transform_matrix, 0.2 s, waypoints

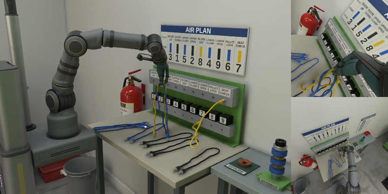R 478 -190 1125, 1 1 -100, 92 39 1, 0, tips 13 33 106, 19 44 106, 3 44 106. Base. Camera -355 -1158 1426, 58 77 -28, 80 -60 0
matrix: -0.386 0.923 0.010 0.478 0.923 0.385 0.007 -0.190 0.002 0.012 -1.000 1.125; gripper: 0.000; thumb: 0.013 0.033 0.106; index: 0.019 0.044 0.106; middle: 0.003 0.044 0.106
base: 0.000 0.000 0.000

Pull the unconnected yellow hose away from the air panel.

matrix: -0.385 0.916 -0.111 0.461 0.923 0.383 -0.043 -0.200 0.003 -0.119 -0.993 1.120; thumb: 0.020 0.082 0.072; index: 0.014 0.013 0.085; middle: 0.005 0.026 0.095
